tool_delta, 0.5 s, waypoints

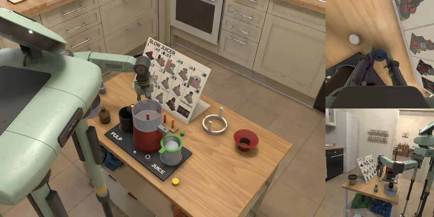R -97 1053 1118, 0 100 0, 95 0 32, 30. Base. Camera 1100, 0 70 72, 100 1 0

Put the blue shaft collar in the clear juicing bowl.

R481494346500500478494 B500500500
